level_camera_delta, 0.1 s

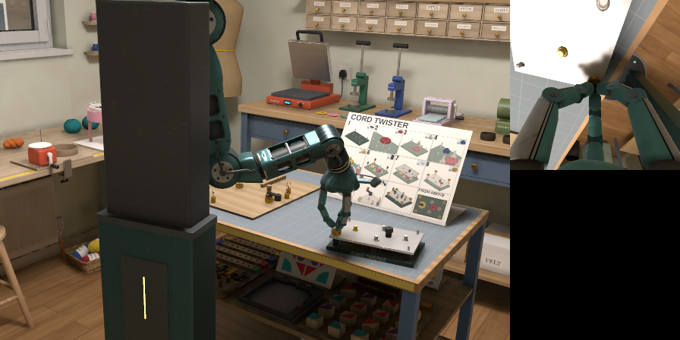R 228 575 1426, -1 100 -1, -65 -1 -76, 6, tips 0 -11 152, 10 6 153, -9 5 153. Base. Camera 651, 1 29 96, 100 -2 0

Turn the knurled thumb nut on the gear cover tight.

R501501500501441500500t500500501i499500500m500500500 B500500500
